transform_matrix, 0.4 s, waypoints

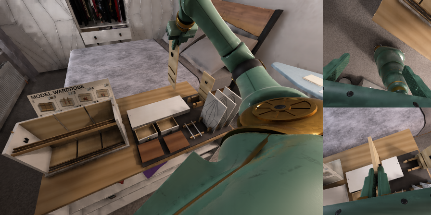R 495 -514 1261, 49 -24 -84, -44 -90 0, 6. L 390 269 1133, 0 0 -100, 0 -100 0, 110. Base. Head -43 46. Camera 94 -55 1482, 51 -47 -72, -68 -73 0
right matrix: 0.755 -0.437 0.489 0.495 -0.366 -0.900 -0.239 -0.514 0.544 0.002 -0.839 1.261; gripper: 0.006
left matrix: 1.000 -0.001 0.001 0.390 -0.001 -1.000 -0.001 0.269 0.001 0.001 -1.000 1.133; gripper: 0.110
base: 0.000 0.000 0.000
head: -0.749 0.806

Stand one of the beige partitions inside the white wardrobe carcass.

right matrix: 0.727 -0.497 0.475 0.546 -0.419 -0.868 -0.267 -0.380 0.545 -0.005 -0.839 1.299; gripper: 0.000
left matrix: 1.000 -0.001 0.002 0.390 -0.001 -1.000 -0.002 0.269 0.002 0.002 -1.000 1.133
head: -0.747 0.807
